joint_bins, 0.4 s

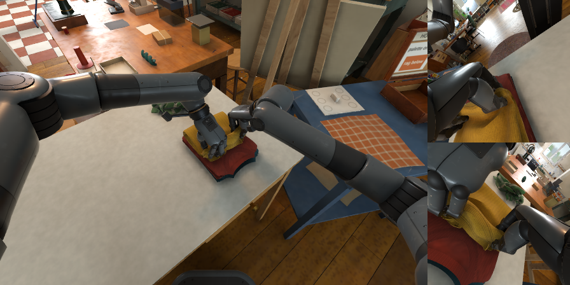R joints 36 42 -46 101 50 -59 10, 600 -86 809, -1 -1 -100, 73 69 -2, 11, tips 14 28 124, 24 54 126, 6 55 126, -13 51 122. L joints 79 38 -87 82 128 -67 -88, 509 11 808, 0 0 -100, 69 73 0, 11, tips 18 -27 124, 24 -53 126, 6 -54 124, -13 -51 122. Torso joints 606. Base. Head 0 52. Camera 124 0 1354, 62 0 -79, 0 -100 0

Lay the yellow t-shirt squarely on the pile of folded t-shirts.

126 130 129 132 127 128 129 204 128 96 130 131 161 127 128 158 127 126 151 127 128 128 128 131 127 130 130 208 128 161 129 131 95 128 128 102 128 126 103 126 128 128 128 128 128 128
